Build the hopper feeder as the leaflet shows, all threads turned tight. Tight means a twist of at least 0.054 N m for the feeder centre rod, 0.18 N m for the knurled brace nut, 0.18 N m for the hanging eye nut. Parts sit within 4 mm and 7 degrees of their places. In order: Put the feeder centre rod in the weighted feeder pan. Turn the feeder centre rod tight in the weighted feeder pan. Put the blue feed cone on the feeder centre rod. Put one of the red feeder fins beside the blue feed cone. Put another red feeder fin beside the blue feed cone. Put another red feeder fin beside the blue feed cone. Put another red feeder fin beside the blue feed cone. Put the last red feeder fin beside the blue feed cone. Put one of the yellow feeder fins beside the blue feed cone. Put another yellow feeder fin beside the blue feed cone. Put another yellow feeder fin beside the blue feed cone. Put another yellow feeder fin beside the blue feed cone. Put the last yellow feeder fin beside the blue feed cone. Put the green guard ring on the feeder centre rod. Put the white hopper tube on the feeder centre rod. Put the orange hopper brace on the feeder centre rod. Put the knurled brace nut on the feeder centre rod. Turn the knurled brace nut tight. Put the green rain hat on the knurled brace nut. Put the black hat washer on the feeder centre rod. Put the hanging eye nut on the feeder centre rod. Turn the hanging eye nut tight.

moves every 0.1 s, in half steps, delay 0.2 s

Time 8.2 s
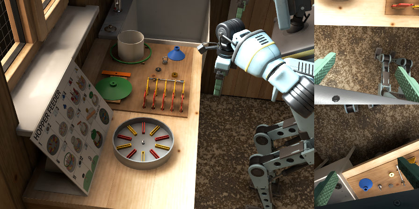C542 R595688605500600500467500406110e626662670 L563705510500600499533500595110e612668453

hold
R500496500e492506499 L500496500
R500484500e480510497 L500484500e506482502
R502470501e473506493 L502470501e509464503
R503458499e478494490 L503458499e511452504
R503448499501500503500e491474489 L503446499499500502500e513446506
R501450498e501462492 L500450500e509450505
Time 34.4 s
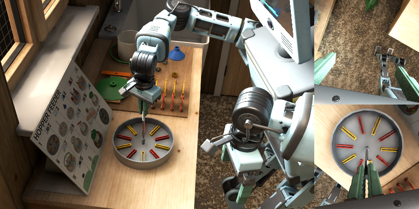C542 R496725491500600500421500562006e524665563 L549673381500600500486500599110e622628358

R499502502501618498500e504486501
R501502503501618498500
R501502503501618498500
R499502502499618497500e503488499
R499502502499618497500
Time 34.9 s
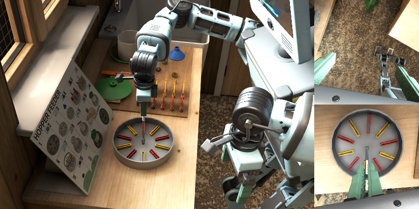C542 R496725491500600500511500599006e525662563 L549673381500600500486500599110e622628358

R499502502500618500500e505480497
R499502502500620500500
R499502502500618500500e504482495
R499502502500618500500
R499502502500618500500e506480496
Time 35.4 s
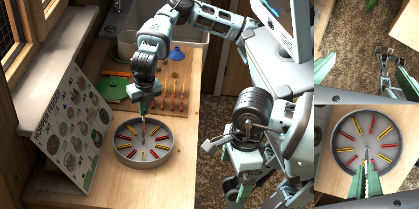C542 R496725492500600500594500535006e526658562 L549673381500600500486501599110e622628358

R499502502499618497500
R500502500501618498500e506480494
R499502502500618500500
R499502502500618500500e505478491
R497502501501618498500
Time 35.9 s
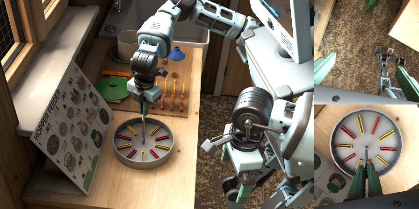C542 R496726492500600500574500433006e527653560 L549673381500600500486501599110e622628358

R499502502501618498500e508478488
R499502502501620498500
R499502502501618498500e509476486
R499502502501618498500
R499502502500618500500e512472483
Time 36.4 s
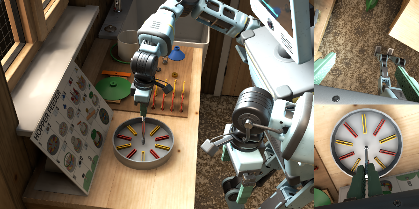C542 R496726491500600500473500404006e529647558 L549673381500600500486500599110e622628358

R499502502500618500500
R499502502501618498500e513472479
R499502502501616498500
R499502502500584500500
R499502502500536500500
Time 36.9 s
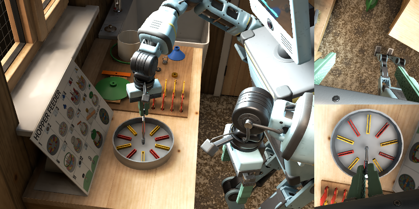C542 R496726491500600500402500480006e532640553 L549672381500600500486500599110e622629358

hold
R499502502500500500500
hold
R500500500500500500500
hold
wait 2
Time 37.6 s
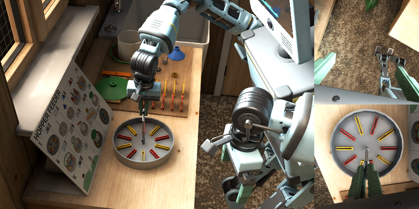C542 R496726491500600500400500507006e533638551 L549673381500600500486501599110e622628358

hold
R499500502500500500511
hold
R500500500
hold
R501500498500472500500
R500502500500426500500e486528523
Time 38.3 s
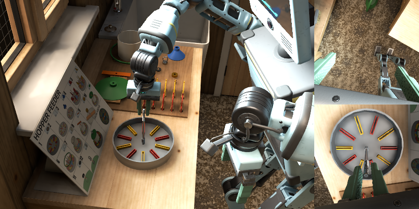C542 R496726492500600500400500507017e533638551 L549673381500600500486501599110e622628358

R499502502500396500500
R499500502500386500500
R499500502499384502500
R500500500499384502500
R500500500500384500500e490524509
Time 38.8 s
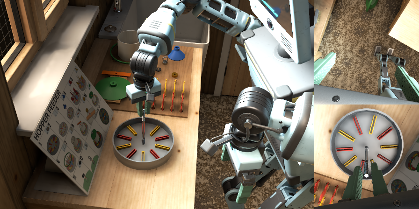C542 R496726492500600500418500443017e530644556 L549673381500600500486501599110e622628358

R500500500502384501500
R500500500499382502500e493520508
R500502500500382500500
R500500500500384500500e494520506
R500500500499386502500
